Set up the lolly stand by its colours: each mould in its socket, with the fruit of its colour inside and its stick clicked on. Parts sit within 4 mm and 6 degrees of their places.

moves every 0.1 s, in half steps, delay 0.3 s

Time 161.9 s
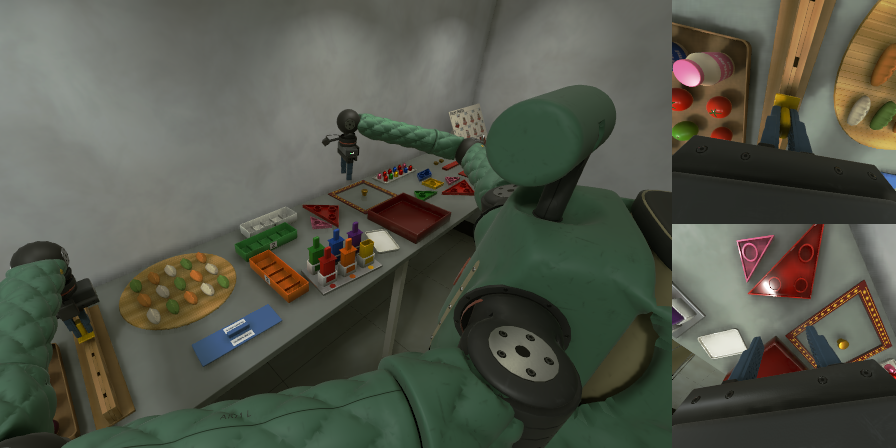C533 R516630544500600500471500596060e640603545 L354660372500600500574500568012e431595271

L502444499
L506410499
L514388503500502500500
L538390515500508500500e499454514
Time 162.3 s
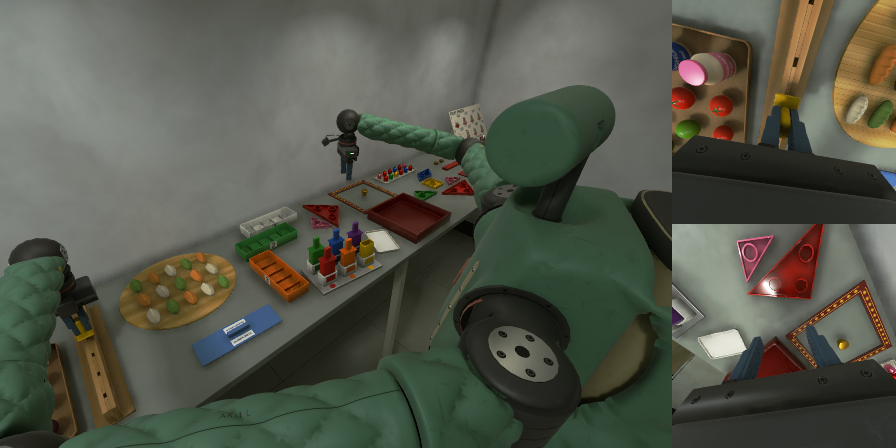C533 R516630544500600500471500596060e640603545 L354655372500600500574500568011e431593271

L563406529500516500500
L589440543500522500500
L605474551500528498500
L611490554500530498500
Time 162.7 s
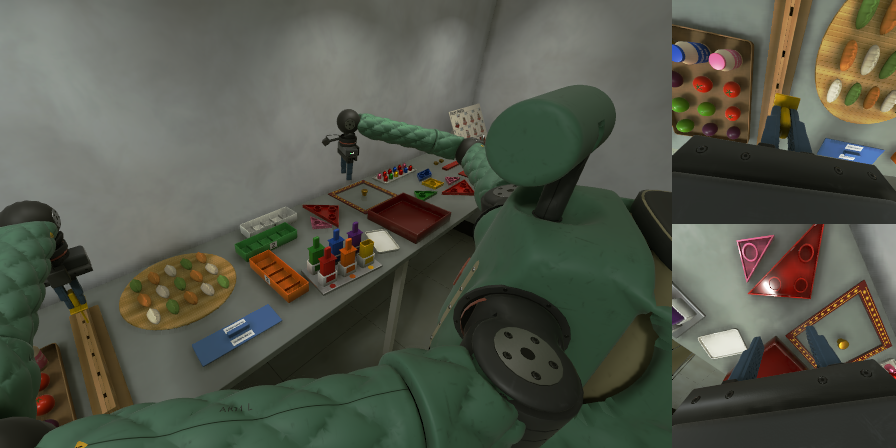C533 R516630544500600500471500596060e640603545 L361633376499600500578501563011e432583270

L613492555500530498500
L614492555500532498500e494496525
L614492555500532498500e493494531
L614492555500532498500
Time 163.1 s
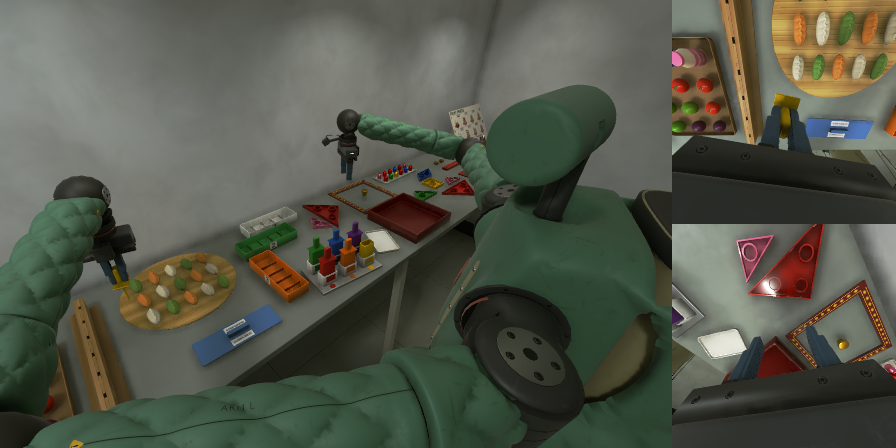C533 R516630544500600500471500596060e640603545 L385629388499600500590501545011e432582270

L616492556500532500500
L613492555500532500500
L613492555500532498500
L614492555500532498500e490494561
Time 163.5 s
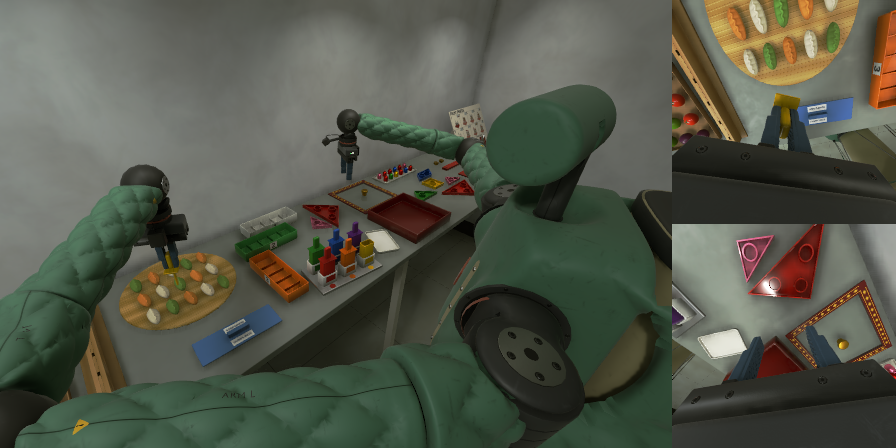C533 R516630544500600500471500596060e640603545 L410628400499600500598501521011e431580275

L616492556500532498500e490492568
L614490555500530498500e492492572
L614492555500532498500
L613492555502532500500
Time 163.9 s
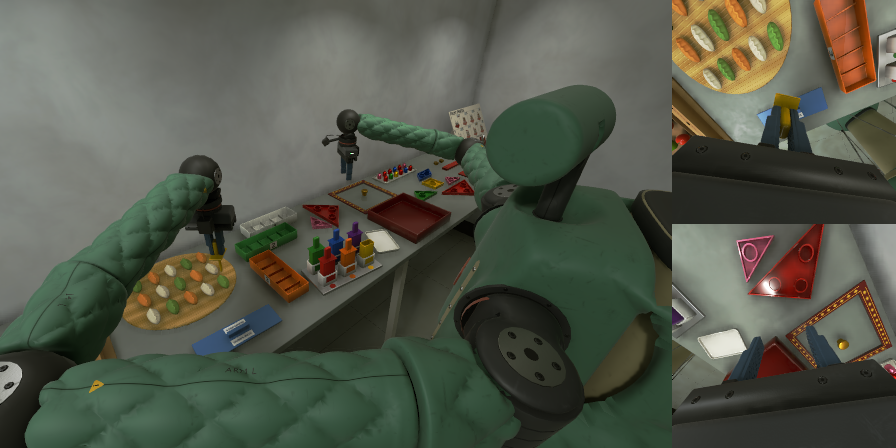C533 R516630544500600500471500596060e640603545 L435626412499600500600501497011e430578286

L614492555502532500500
L614490555500532498500
L614490555500532498500
L613492553500530498500e508494600
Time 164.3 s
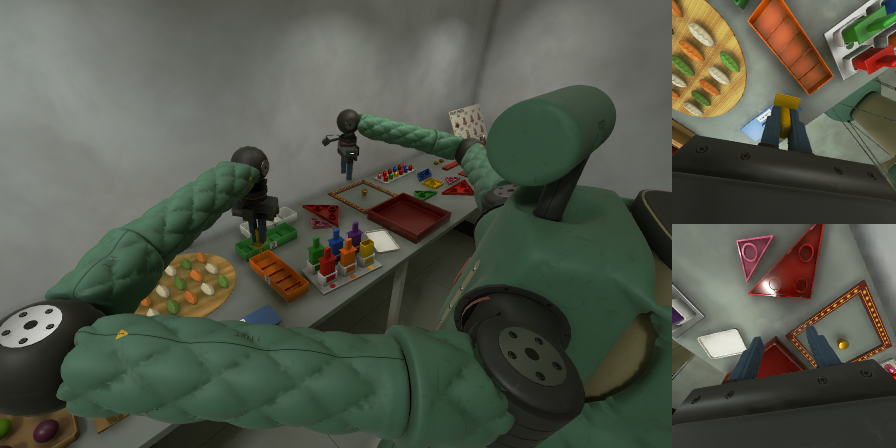C533 R516630544500600500471500596060e640603545 L457625423499600500597501476011e429576298

L611490552500530500500
L611490554500532500500
L614490555500532498500
L614492555502532499500
